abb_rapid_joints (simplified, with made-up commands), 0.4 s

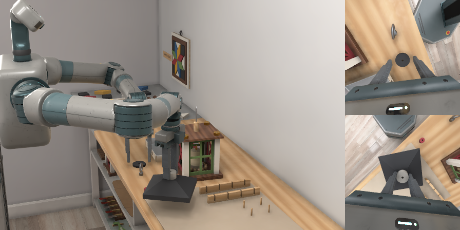R joints 100 55 -105 119 -89 81 109, 522 -290 141, 0 1 -100, 72 70 0, 40. L joints 77 34 -94 119 74 -86 -17, 490 118 32, 0 1 -100, -97 24 0, 76. Torso joints 722. Base. Camera 89 -1940 918, 25 92 -31, 97 -26 -1
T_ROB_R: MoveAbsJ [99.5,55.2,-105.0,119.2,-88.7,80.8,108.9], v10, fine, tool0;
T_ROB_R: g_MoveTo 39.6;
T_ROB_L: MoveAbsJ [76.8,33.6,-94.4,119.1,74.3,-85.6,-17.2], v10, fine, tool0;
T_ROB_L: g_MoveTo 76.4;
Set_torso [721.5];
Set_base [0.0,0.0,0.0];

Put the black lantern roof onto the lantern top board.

T_ROB_R: MoveAbsJ [108.5,50.4,-99.4,114.6,-77.4,89.7,102.4], v300, fine, tool0;
T_ROB_R: g_MoveTo 29.6;
T_ROB_L: MoveAbsJ [76.6,33.6,-94.5,119.0,74.1,-85.4,-17.3], v10, fine, tool0;
Set_torso [723.7];
Set_base [-0.2,0.0,0.0];
